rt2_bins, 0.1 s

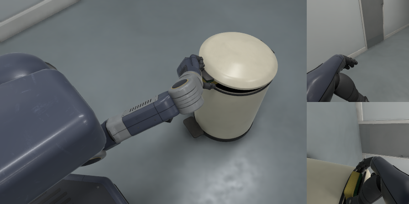R 126 -653 369, -9 -74 -66, 99 -12 0, 77, tips 15 1 124, 24 93 126, 7 93 126, -10 40 66, -22 40 59. L 358 45 489, 2 -58 -81, -84 43 -33, 96, tips 15 12 123, 21 -106 124, 4 -106 125, -13 -107 122, -28 -104 102. Camera -236 -241 1068, 46 -28 -84, -62 -78 -8

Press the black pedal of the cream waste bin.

0 129 132 128 128 128 128 51 128 128 128 128 128 128 128 128 128 128 128 128 128 128 128 128 128 128 128 128 128 0 128 128 128 128 128 128 128 128 128 128 128 128 128 128 128
